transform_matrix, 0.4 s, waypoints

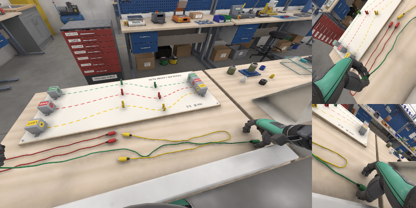R 350 -404 15, 2 1 -100, 100 5 2, 52, tips 15 13 125, 23 80 126, 6 80 125, -10 40 66, -22 39 59. L 213 469 109, -26 3 -97, -96 11 26, 8, tips 15 -35 125, 24 -57 125, 7 -58 125, -10 -43 56, -22 -41 51. Base. Head 0 42. Camera 115 0 470, 69 0 -73, 0 -100 0
right matrix: -0.047 0.999 0.015 0.350 0.999 0.046 0.012 -0.404 0.011 0.016 -1.000 0.015; gripper: 0.052; thumb: 0.015 0.013 0.125; index: 0.023 0.080 0.126; middle: 0.006 0.080 0.125; ring: -0.010 0.040 0.066; little: -0.022 0.039 0.059
left matrix: -0.118 -0.959 -0.257 0.213 -0.993 0.115 0.027 0.469 0.004 0.259 -0.966 0.109; gripper: 0.008; thumb: 0.015 -0.035 0.125; index: 0.024 -0.057 0.125; middle: 0.007 -0.058 0.125; ring: -0.010 -0.043 0.056; little: -0.022 -0.041 0.051
base: 0.000 0.000 0.000
head: 0.001 0.739

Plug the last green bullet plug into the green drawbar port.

right matrix: -0.045 0.999 0.016 0.350 0.999 0.045 0.011 -0.405 0.011 0.016 -1.000 0.013; gripper: 0.030; thumb: 0.015 0.026 0.125; index: 0.023 0.067 0.126; middle: 0.006 0.068 0.125; ring: -0.010 0.039 0.065; little: -0.021 0.039 0.059
left matrix: -0.118 -0.959 -0.258 0.213 -0.993 0.115 0.026 0.469 0.004 0.259 -0.966 0.109; gripper: 0.000; thumb: 0.016 -0.058 0.116; index: 0.022 -0.050 0.122; middle: 0.006 -0.044 0.118; little: -0.021 -0.041 0.051
